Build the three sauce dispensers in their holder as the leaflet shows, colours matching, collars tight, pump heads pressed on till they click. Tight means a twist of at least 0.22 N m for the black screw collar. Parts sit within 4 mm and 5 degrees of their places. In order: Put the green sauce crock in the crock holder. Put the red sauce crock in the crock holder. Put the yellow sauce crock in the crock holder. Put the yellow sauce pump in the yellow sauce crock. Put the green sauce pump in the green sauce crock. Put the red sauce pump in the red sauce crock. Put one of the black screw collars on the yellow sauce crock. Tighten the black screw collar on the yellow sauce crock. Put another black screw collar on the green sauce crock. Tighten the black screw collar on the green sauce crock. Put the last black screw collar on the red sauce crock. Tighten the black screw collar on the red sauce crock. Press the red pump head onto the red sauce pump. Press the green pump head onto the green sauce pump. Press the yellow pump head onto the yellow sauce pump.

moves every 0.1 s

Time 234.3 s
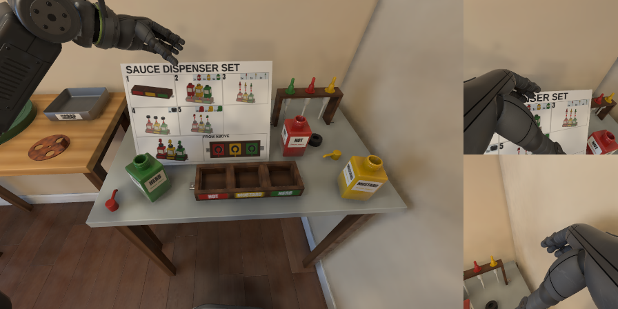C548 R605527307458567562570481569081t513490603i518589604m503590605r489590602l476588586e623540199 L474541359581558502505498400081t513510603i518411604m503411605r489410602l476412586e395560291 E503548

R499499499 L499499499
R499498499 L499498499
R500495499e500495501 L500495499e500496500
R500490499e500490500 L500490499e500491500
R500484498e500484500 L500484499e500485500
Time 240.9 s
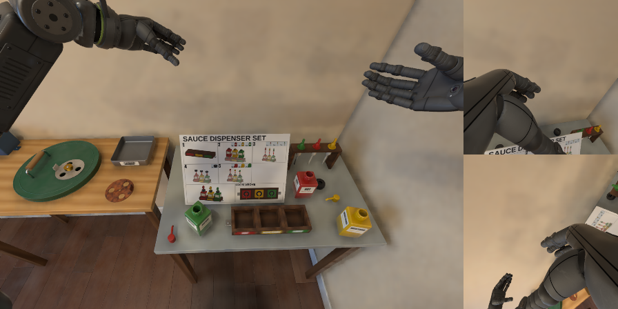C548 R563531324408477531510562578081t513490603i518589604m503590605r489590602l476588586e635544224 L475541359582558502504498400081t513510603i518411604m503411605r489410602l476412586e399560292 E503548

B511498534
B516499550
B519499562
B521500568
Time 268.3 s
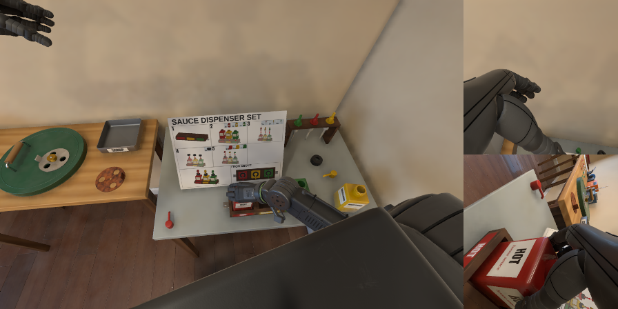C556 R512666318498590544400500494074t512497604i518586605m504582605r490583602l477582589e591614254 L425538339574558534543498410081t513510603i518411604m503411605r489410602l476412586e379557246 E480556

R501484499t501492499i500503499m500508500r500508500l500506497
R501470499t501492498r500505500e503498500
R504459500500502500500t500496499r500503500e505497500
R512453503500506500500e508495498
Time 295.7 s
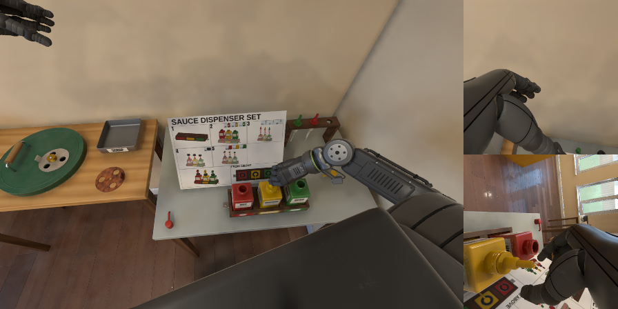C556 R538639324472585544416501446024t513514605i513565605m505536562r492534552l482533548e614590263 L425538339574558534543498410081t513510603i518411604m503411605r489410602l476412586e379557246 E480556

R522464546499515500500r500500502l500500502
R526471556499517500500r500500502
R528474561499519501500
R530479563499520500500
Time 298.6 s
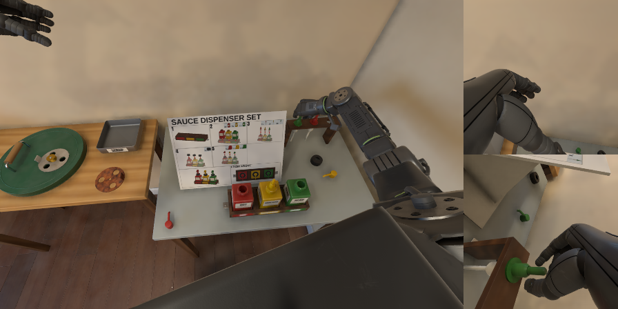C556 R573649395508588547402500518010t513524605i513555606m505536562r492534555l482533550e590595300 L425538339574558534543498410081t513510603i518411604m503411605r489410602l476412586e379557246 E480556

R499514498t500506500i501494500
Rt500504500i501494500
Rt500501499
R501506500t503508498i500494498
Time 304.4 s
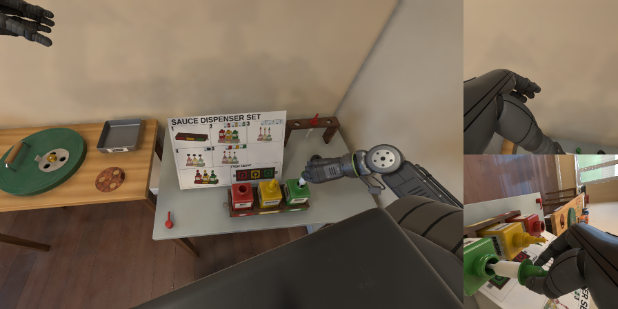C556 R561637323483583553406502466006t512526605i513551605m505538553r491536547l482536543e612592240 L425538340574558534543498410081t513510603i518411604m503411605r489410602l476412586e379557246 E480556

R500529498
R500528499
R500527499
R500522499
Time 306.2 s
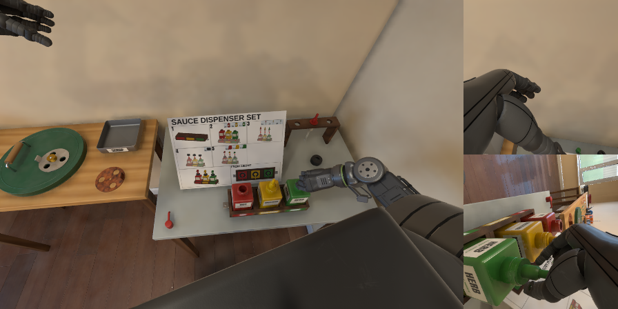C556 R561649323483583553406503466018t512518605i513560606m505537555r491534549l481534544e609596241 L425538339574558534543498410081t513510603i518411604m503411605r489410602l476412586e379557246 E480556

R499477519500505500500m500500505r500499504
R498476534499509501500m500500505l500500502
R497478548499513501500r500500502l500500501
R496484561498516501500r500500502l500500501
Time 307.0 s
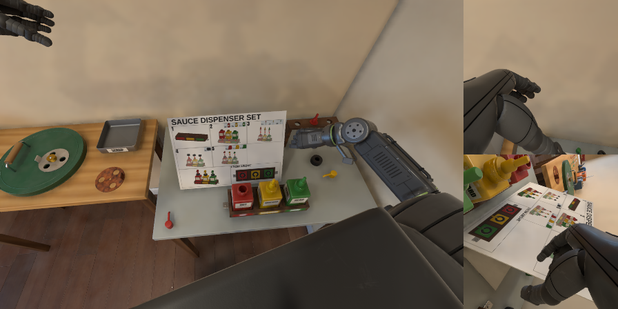C556 R561639356498586552400500495024t513513605i513564606m505536562r491534555l482533549e607598267 L425538339574559534544498410081t513510603i518411604m503411605r489410602l476412586e379557246 E480556

R524493565499520500500
R535493560499520500500l501500501
R543494557499520501500
R548496553499520501500
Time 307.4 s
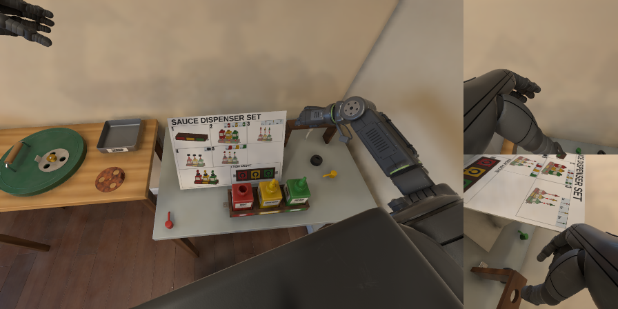C556 R571637377509587549402500518024t513513605i513564606m505536562r491534555l482533550e603597281 L425538339574558534544498410081t513510603i518411604m503411605r489410602l476412586e379557246 E480556

R549498550498520501500
R543502543499517500500
R534505534499514500500
R522509522500509499500
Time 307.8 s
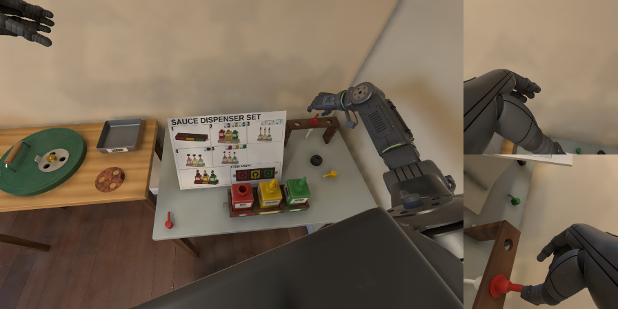C556 R586638393517588544407499537024t513513605i513564606m505536562r491534555l482533550e597594293 L425538339574559534544498410081t513510603i518411604m503411605r489410602l476412586e379557246 E480556

R514509513500506499500
R506507505
hold
hold
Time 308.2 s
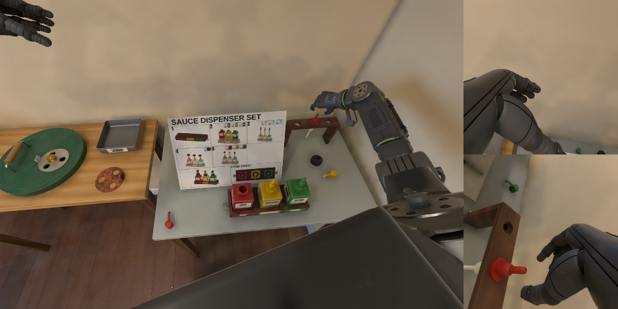C556 R590640396520588543409500542024t513513605i513564606m505536562r491534555l482533550e594594297 L425538339574558534543498410081t513510603i518411604m503411605r489410602l476412586e379557246 E480556

hold
hold
R500503499t500506500i500494500
R500507499
R500513499t500506500i500494500
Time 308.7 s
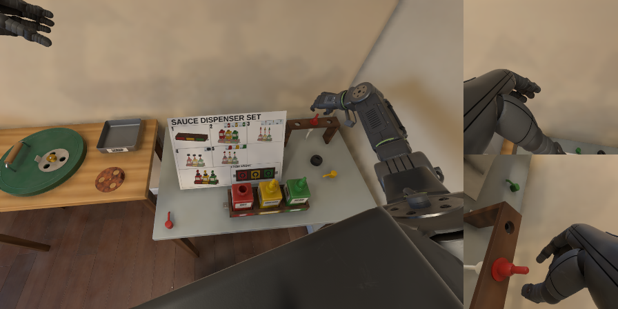C556 R590642396520588543409500542018t513517605i513560606m505536562r491534555l482533550e594594297 L425538339574558534543498410081t513510603i518411604m503411605r489410602l476412586e379557246 E480556

R500519498t500506499i500493499
R499523498t500506500i500494500
R499524498t500505500i500494500
R499520498500501499500t500504500i500495500
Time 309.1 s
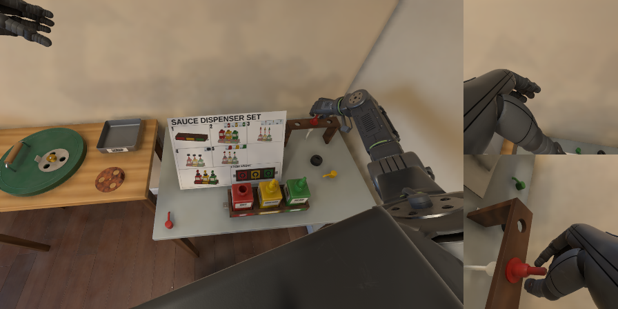C556 R590649396520588543409500542009t513524605i513553606m505536562r491534555l482533550e591596298 L425538339574558534543498410081t513510603i518411604m503411605r489410602l476412586e379557246 E480556

R499514498t500505500i500494500
R500510497t500506500i500499500
R501508498t501504499i501496499
Rt503509497i502491497m500500501r500500498l500500499
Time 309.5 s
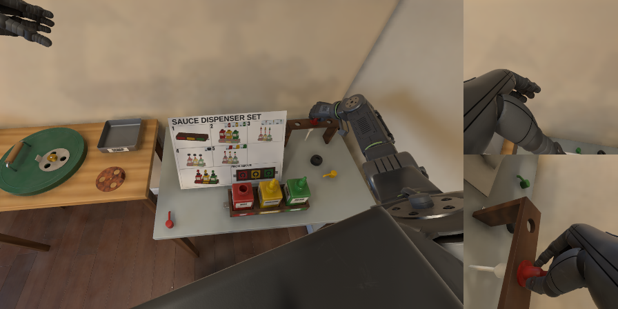C556 R590652397521588543410500543006t512525605i513552606m505536561r491534555l482533550e590597300 L425538339574558534543498410081t513510603i518411604m503411605r489410602l476412586e380557246 E480556

Rt503509497i502488496m500500497l500500498
Rt502511497i501488496r500500497
Rl501500498
Rm500500497r500500498l501500498
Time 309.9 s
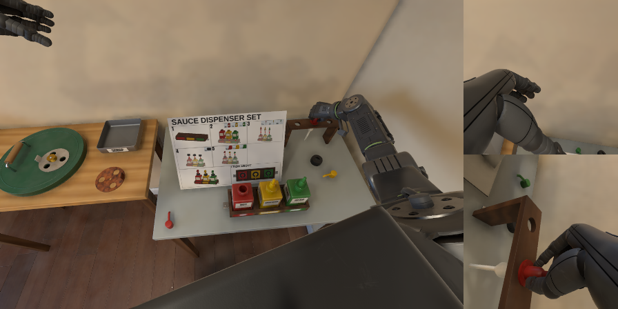C556 R590653396521588543410501543005t513525605i513551606m505536558r491534553l482533548e590597299 L425538339574558534543498410081t513510603i518411604m503411605r489410602l476412586e379557246 E480556

Rr500500498
hold
Rm500500497r500500498l500500498
hold
hold
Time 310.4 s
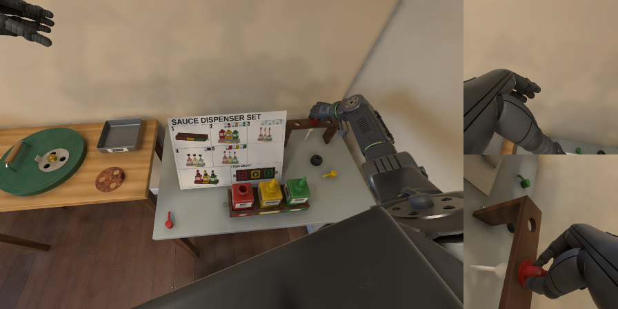C556 R590653396521588543410500543006t513526605i513551606m505537554r492534550l482533545e590597299 L425538339574558534543498410081t513510603i518411604m503411605r489410602l476412586e379557246 E480556

R501492499m500501498r500501498l500501498
R501483500
R501466500t501510497i501490497
R501451499t501507498i501493498m500500501r500501499
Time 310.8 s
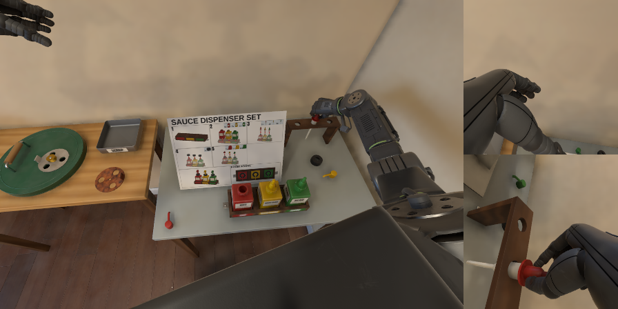C556 R590646396521588543410501543006t513525605i513551606m505538553r492534548l482534543e591596298 L425538339574558534543498410081t513510603i518411604m503411605r489410602l476412586e379557245 E480556

R500436498i501494499m500500503r500501501l500500501
R498427496500499500500i501493498l500500502
R493428491500496501500t501508498i501491498m500500502
R486436484500493501500t501509498i502490497
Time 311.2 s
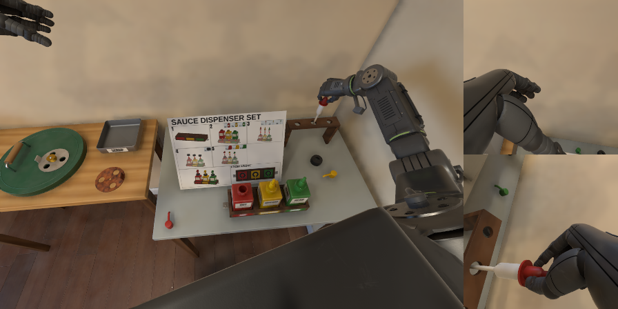C556 R589623395520588544409501541006t513525605i513551606m505537555r492535549l482534545e599590296 L425538339574558534543498410081t513510603i518411604m503411605r489410602l476412586e379557246 E480556

R475453473499487501500t501510498i502489497m500500499r500500499l500500499
R464468462499482500500t501511497i502489496
R454483452499477500500m500500498r500501498
R448492445500474501500l500501499e514502476
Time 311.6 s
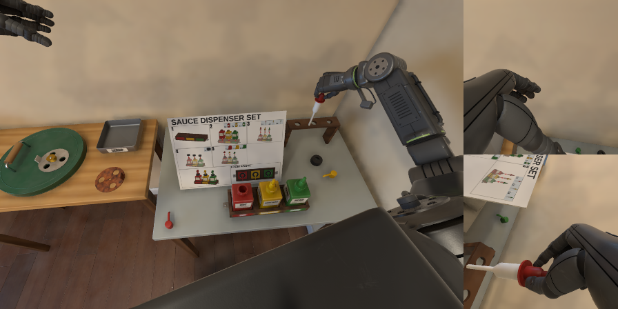C556 R577613383512588547402501522006t513525605i513551606m505537554r492536548l482534544e605587290 L425538339574558534543498410081t513510603i518411604m503411605r489410602l476412586e379557246 E480556

R445498441499472501500e516496477
R443500440499471501500e514495480
R443501439499470501500e510496485
R443501439499470501500e509492491
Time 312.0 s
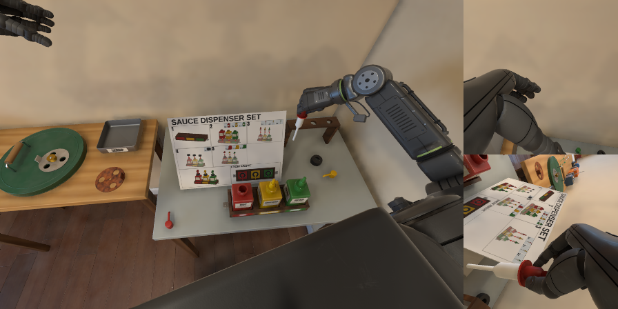C556 R557613364496588548401501490006t513525605i513551606m506537554r492536547l481535543e610586282 L425538339574558534543498410081t513510603i518411604m503411605r489410602l476412586e379557246 E480556

R443501440499470501500e507492496
R443500440498471501500
R443500440498471501500
R443500440499471501500e495499511
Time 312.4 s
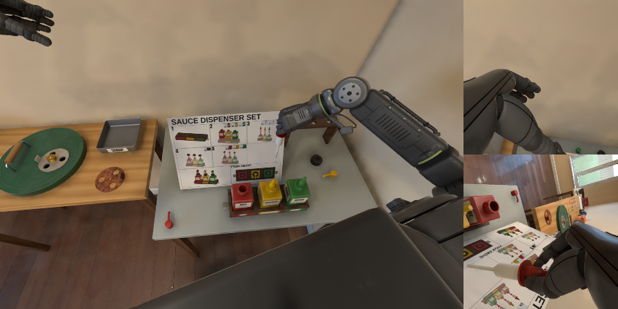C556 R538613345481588543409501458006t513525605i513551606m506537554r492536547l481535543e612584281 L425538339574558534543498410081t513510603i518411604m503411605r489410602l476412586e379557246 E480556

R443501441499470502500e491501516
R444501442499471502500e489500521
R450503448499474501500e483509521
R458505456499478501500e482511519
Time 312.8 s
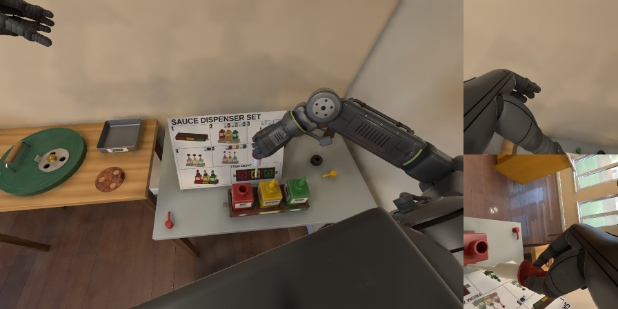C556 R519614327469588535427501432006t513525605i513551606m506537554r492536547l481535543e609584287 L425538339574558534543498410081t513510603i518411604m503411605r489410602l476412586e379557246 E480556

R469507468499484501500e484510515
R480507478499489501500e490505510
R489505488
R496502494
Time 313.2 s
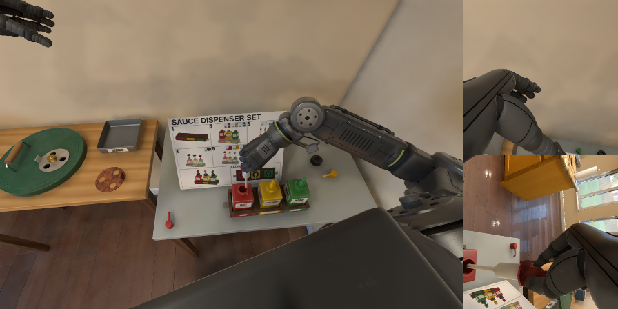C556 R512617320464588530435500424006t513525605i513551606m506537554r492536547l481535543e605587291 L425539339574558534543498410081t513510603i518411604m503411605r489410602l476412586e379557246 E480556

Rt502508498i501492498
Rt501506498i500494498m500500501r500499501l501499501
Rm500500502r500499502l501499502
Rm500500503
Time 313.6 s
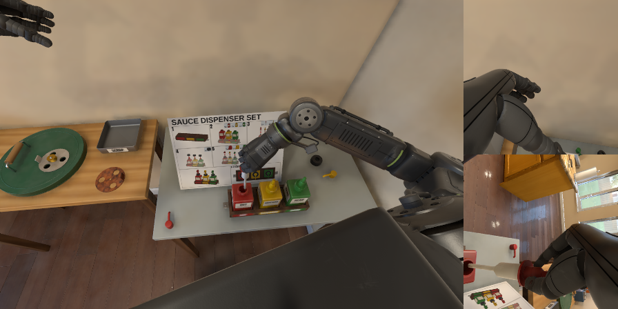C556 R512617320464588530436499423007t513525605i513551606m506537555r492535549l482534544e605587291 L425539339574558534543498410081t513510603i518411604m503411605r489410602l476412586e379557246 E480556

R500500498501500501500r500499502
R500502497502500501500
R500507497503500502500
R501513496504500502500
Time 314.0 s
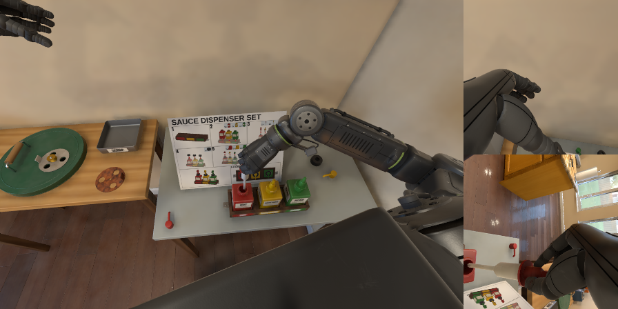C556 R512618319463587531436500423007t513525604i513551606m506537556r492534550l482534545e606587290 L425539339574558534543498410081t513510603i518411604m503411605r489410602l476412586e379557246 E480556

R501521496504500502500
R500529496503500502500
R500535498
R500538498
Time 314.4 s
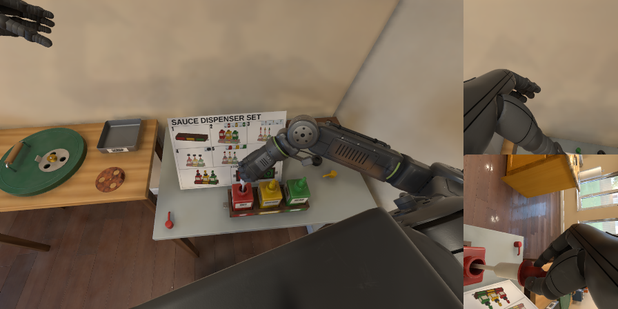C556 R512628319461585534436501423007t513525604i513551606m506537556r492534550l482534545e606590287 L425539339574558534543498410081t513510603i518411604m503411605r489410602l476412586e379557246 E480556

R501537499t501508498i501493498
R501534498t501509498i501492498
R501531499t501510498i502491498m500500499r500501499
R500529498i502490497l500500499
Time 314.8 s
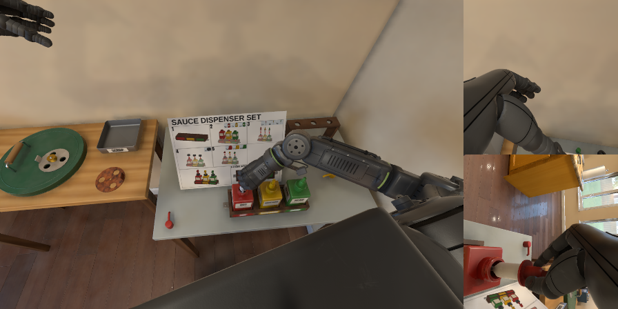C556 R512640319461585534436501423006t513526605i513551606m506537556r492535550l482534545e604594284 L425539339574558534543498410081t513510603i518411604m503411605r489410602l476412586e379557246 E480556

R500528499t501511497i502488496m500500498r500501498
R500528499m500500498l500501498
R501525499m500500498r499501498
R501519499i501489497
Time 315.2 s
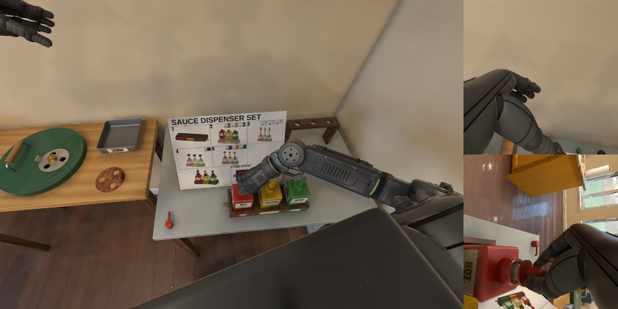C556 R512649319461585534436501423006t513525605i513551606m506537554r492536548l482535543e602597282 L425539339574558534543498410081t513510603i518411604m503411605r489410602l476412586e379557246 E480556

R501512498t501510497i501491497
Rt501507498i501493498l500499501
Rt500506499i501493498m500500502r500499502
R500500499l501499502
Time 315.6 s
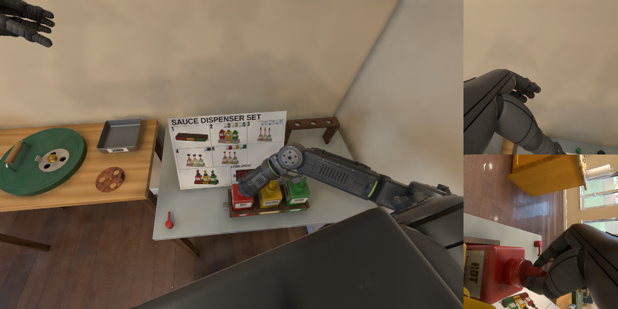C556 R512651319461585534436501423007t513525605i513551606m506537554r491536548l482534544e602598282 L425539339574558534543498410081t513510603i518411604m503411605r489410602l476412586e379557246 E480556

Ri501494498m500500503r500499502
hold
Rt501505499i501495499
Rt500502500i500498500m500500499
Rt500499500i500501500r500500499
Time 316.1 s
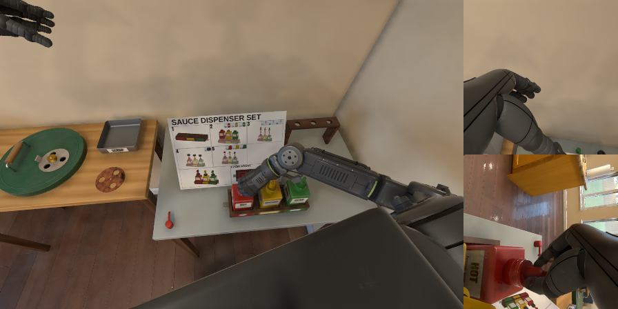C556 R512651319461585534436501423007t513525605i513551606m506537556r491535550l482534545e602599282 L425539339574558534543498410081t513510603i518411604m503411605r489410602l476412586e379558246 E480556

Rt500498500
Rt500498500i500502500
R500499499t500497500i499502500
R500497499t500495500i499506500m500500501r500500501
R500491499t500491499i499511499m500500502r500499502l500500501
